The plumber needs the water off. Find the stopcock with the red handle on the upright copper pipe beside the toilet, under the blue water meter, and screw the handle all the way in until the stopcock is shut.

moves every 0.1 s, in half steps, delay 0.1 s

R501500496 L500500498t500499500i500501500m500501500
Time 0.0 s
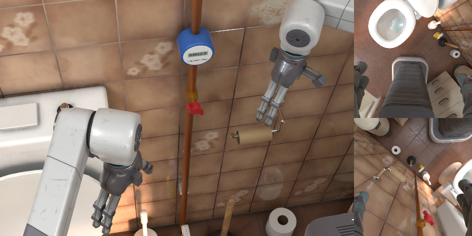C558 R563773438500600500442500419126t500425646i512574647m488574647e655721417 L479765372500600500558500582126t500575645i512426647m488426647e454722282

L504504503505496495500t500494500i500506500m500506500
L509512511510490487500t500488500i500512500m500512500
R500500498 L513520522515482478500t500488500i500512500m500512500
L518528533520476470500t500490500i500511500m500511500
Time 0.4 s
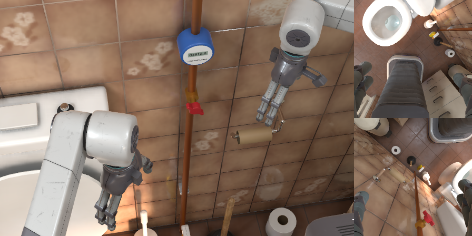C558 R563773438500600500442500419126t500425646i512574647m488574647e655721417 L480767374506600504554493584115t500567646i512435647m488435647e453724282

L523534541523470463500t500493500i500511500m500511500
L528540548526466459500t500495500i500511500m500511500
L531544555528464455500t500495500i500511500m500511500
L533546555528462455500t500494500i500511500m500511500
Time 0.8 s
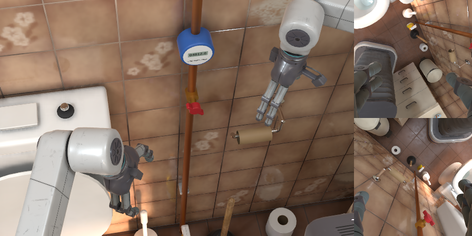C558 R563773438500600500442500419126t500425646i512574647m488574647e655721417 L485774384528593524529468590092t500558646i512448647m488448647e449735280

L535546557526460453500t500493500i500511500m500511500
L537546555525462453500t500492500i500511500m500511500
L537548555524462455500t500491500i500505500m500505500
L539550556524460455500t500491500i500505500m500505500
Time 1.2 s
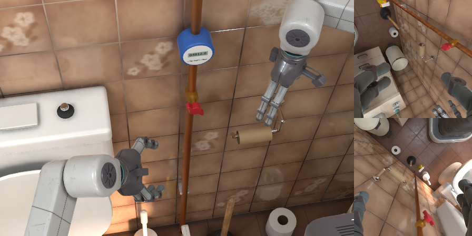C558 R563773438500600500442500419126t500425646i512574647m488574647e655721417 L493783397546574550490449585072t500550646i512460647m488460647e446751277

L537548555524460455500t500491500e505578493
L537546553522460455500t500492500
L539548556522460455500t500493499i500508499m500508499
L539546554522460455500t500499500i500501500m500501500
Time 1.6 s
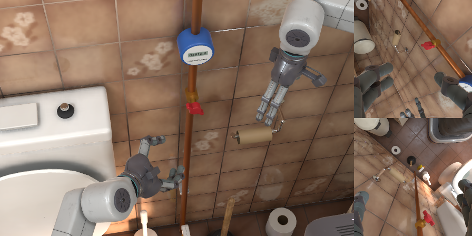C558 R563773438500600500442500419126t500425646i512574647m488574647e655721417 L501792409548548573450446568059t500539646i512464647m488464647e447768276

L536544549522460459500t500499500
L532538545519462464500i500497500m500497500
L535532543517466466500e507454555
L535530543517464464500e514430575
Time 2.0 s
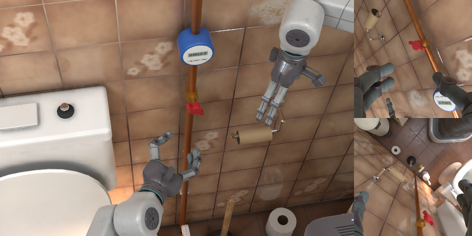C558 R563773438500600500442500419126t500425646i512574647m488574647e655721417 L508800420536524590421457543056t500538646i512465647m488465647e450778280

L528536544517460464500e530470579
L530536546517456464500e548530575
L534540545515452462500e564574567
L535532541513454465500
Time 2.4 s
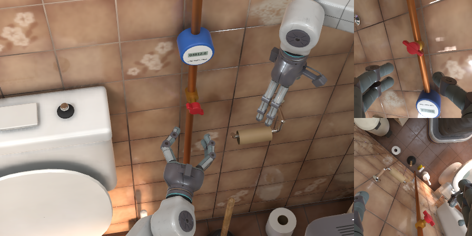C558 R563774438500600500442500419126t500425646i512574647m488574647e654721418 L514807431514507599404478515056t500537646i512464647m488464647e456773296

L536528535510458469500
L527520526507466475500
L522516517505472480500
L513508510504482488500
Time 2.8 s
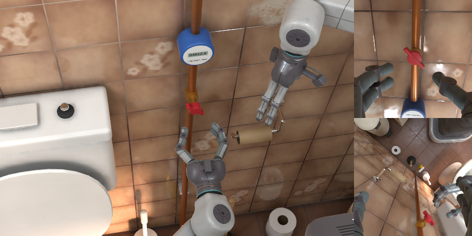C558 R563773438500600500442500419126t500425646i512574647m488574647e654721417 L520812438487500599401499487056t500537646i512464647m488464647e471788306

hold
hold
hold
hold
hold
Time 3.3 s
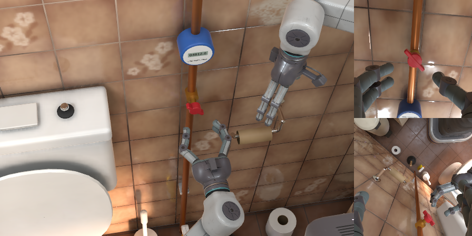C558 R563773438500600500442500419126t500425646i512574647m488574647e654721417 L521813439481500598402502481056t500537646i512464647m488464647e476792308

L503500496
hold
hold
L501498496
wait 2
L494500511
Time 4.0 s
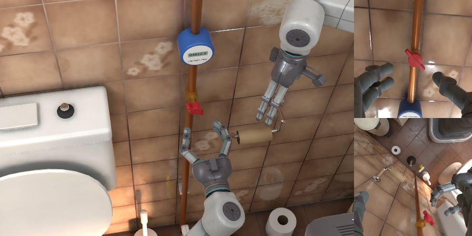C558 R563773438500600500442500419126t500425646i512574647m488574647e654721418 L521813438482500598402502482056t500537646i512464647m488464647e476792308

L488500531500502498500t500498500i500502500m500502500e510488517
L486498547501502496500t500495500i500505500m500505500
L483498552501502496500t500495500
L487498549t500495500i500505500m500505500
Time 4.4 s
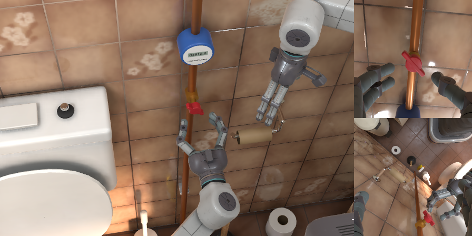C558 R563773438500600500442500419126t500425646i512574647m488574647e654721418 L518813446482500598402504482051t500535646i512466647m488466647e478791311

L489498539498502498500t500494500i500505500m500505500
L495498524t500494500i500505500m500505500
L496498514t500494500i500505500m500505500
L499500506t500494500i500505500m500505500
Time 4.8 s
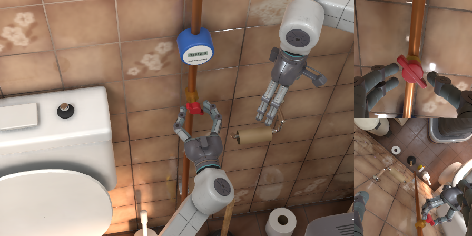C558 R563773438500600500442500419126t500425646i512574647m488574647e654721417 L516812453483501599402505483039t500528646i512472647m488472647e482790315

Lt500494500i500505500m500505500
Lt500494500i500505500m500505500
Lt500494500i500505500m500505500
Lt500499499i500502500m500505500
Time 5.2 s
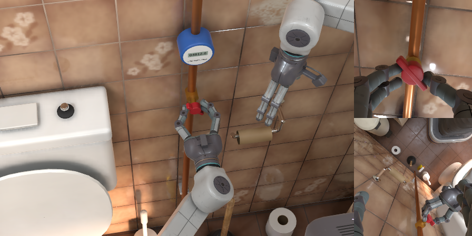C558 R563773438500600500442500419126t500425646i512574647m488574647e654721417 L516813454483501599402505483028t500522646i512477647m488478647e483790316

Li500500499m500505500
Lm500505500
Lm500505500
Lm500505500
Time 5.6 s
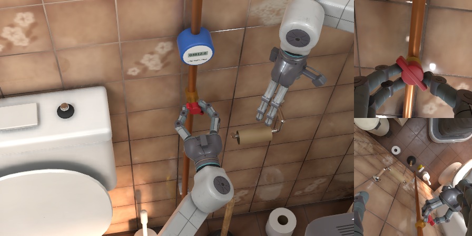C558 R563773438500600500442500419126t500425646i512574647m488574647e654721417 L516813454483501599401505483025t500522645i512477646m488483647e483790316

Li500499500m500505500
Lm500505500
Lt500491497i500506499m500507497
Lt500478491i500516495m500515493
Lt500468484i500525491m500523488
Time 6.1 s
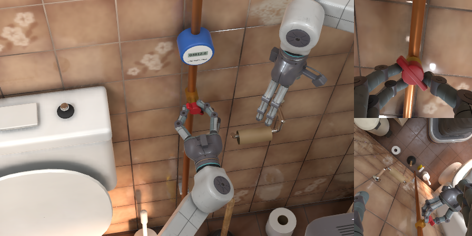C558 R563773438500600500442500419126t500425646i512574647m488574647e654721417 L516812454484501599401505484023t500522645i512477646m488487647e483790316

Lt500469484m500523488
Lt500469483i500525490
L503500496502500502500t500470484m500522489
L503500496498500514500
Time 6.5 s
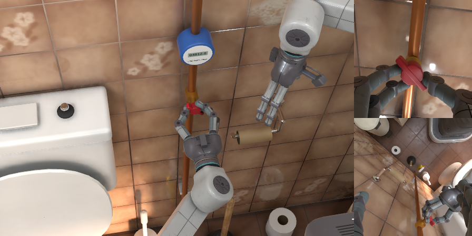C558 R563773438500600500442500419126t500425646i512574647m488574647e654721417 L516812454484501599402505484017t500518644i512478646m488490645e483790316

L504500497496500530500
L506500497491500551500e496470514
L506500497489500567500
L508500497487500581500
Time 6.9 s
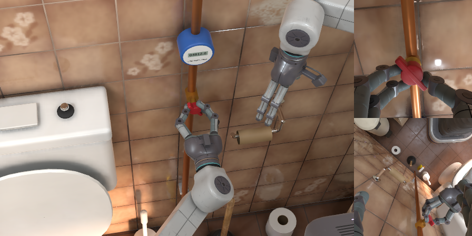C558 R563773438500600500442500419126t500425646i512574647m488574647e654721417 L517812454484500599403481484017t500519644i512478646m488490645e483787317

L508502497486500589500e504474515
L508504497486500591500e505482511
L508504497483500593500e505494505
L506506497483500593500e506504501
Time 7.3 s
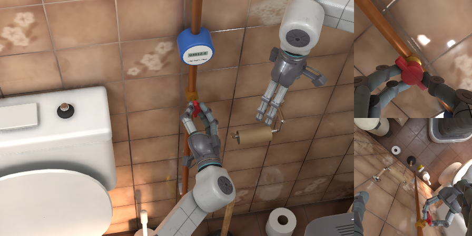C558 R563773438500600500442500419126t500425646i512574647m488574647e654721417 L518813455483500599431429488017t500519644i512478646m488490645e483781320

L506506497485500593500e506510499
L504508497485500593500e504502503
L504508497484500593500e504502503
L503508496484500593500e504506499
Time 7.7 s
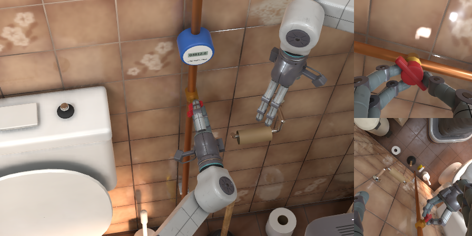C558 R563773438500600500442500419126t500425646i512574647m488574647e654721417 L518814455483500599487401498017t500519644i512478646m488490645e484782320

L503510496486500591500e504512497
L501510496486502587500e502504500
L501508496488502577500i500526490m500520490e500504498
L501508496490500561500
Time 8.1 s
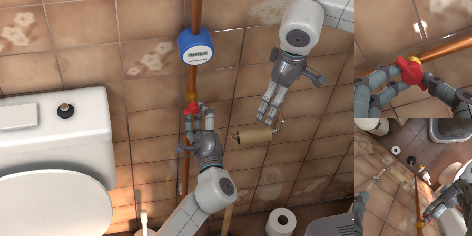C558 R563773438500600500442500419126t500425646i512574647m488574647e654721418 L518815455484500599544411507017t500519644i512478646m488490645e484783320

L499506496492500547500
L501506496493500533500e498496502
L501506496495500524500
L501506496497500520500e501510496
